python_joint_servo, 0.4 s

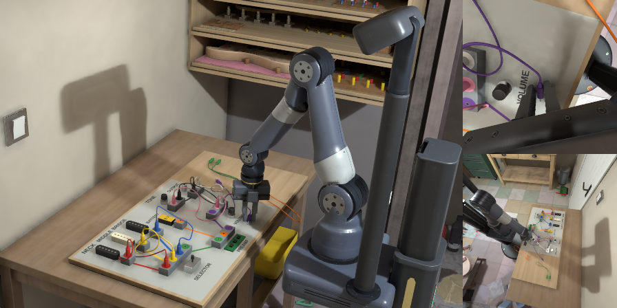R joints 9 27 120 0 33 50, 355 -49 31, 0 0 -100, -86 -51 0, 17. Torso joints 508. Base. Camera -272 1505 1035, 37 -82 -43, -90 -43 5
arm.servo_j([0.162, 0.471, 2.089, -0.006, 0.580, 0.877])
arm.gripper.move(0.017)
torso.move(0.508)
base.move(0.000, 0.000, 0.000)

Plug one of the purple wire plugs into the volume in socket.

arm.servo_j([0.256, 0.519, 2.005, 0.166, 0.739, 0.648])
